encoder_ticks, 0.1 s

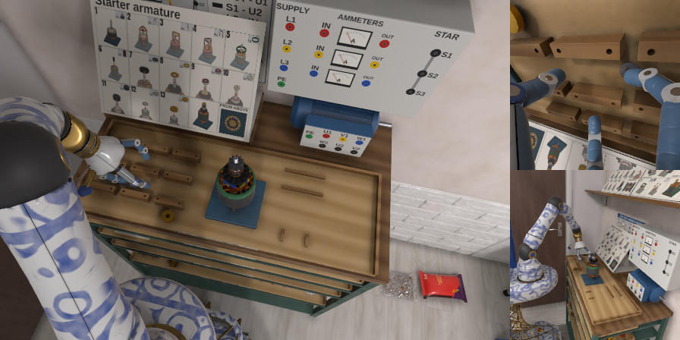R joints -30 32 12 105 -36 58 11, 452 190 47, 16 -39 -91, 62 76 -21, 76, tips 0 -46 147, 39 23 146, -40 23 147. Torso joints 505. Base. Camera 120 -158 797, 48 7 -87, 22 -97 4
1708,2408,2183,3247,1639,2703,2172,76,0,-46,147,39,23,146,-40,23,147,505,0,0,2048

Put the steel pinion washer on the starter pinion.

1706,2408,2183,3249,1639,2703,2174,76,0,-46,147,40,23,147,-40,23,147,506,0,0,2048
